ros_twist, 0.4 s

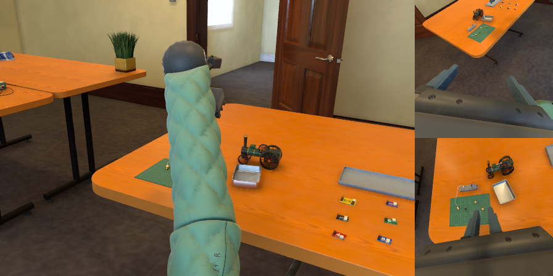R 949 -180 179, 58 17 -79, 24 -97 -3, 18. L 588 233 237, 63 -49 -61, -75 -58 -31, 110. Camera 264 -668 466, 76 54 -35, 58 -81 1

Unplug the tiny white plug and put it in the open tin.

right_twist: {linear: {x: 0.136, y: 0.173, z: -0.098}, angular: {x: -0.08, y: 0.07, z: -0.20}}
right_gripper: {position: 0.018}
left_twist: {linear: {x: 0.000, y: 0.000, z: 0.000}, angular: {x: 0.00, y: 0.00, z: 0.00}}
left_gripper: {position: 0.110}
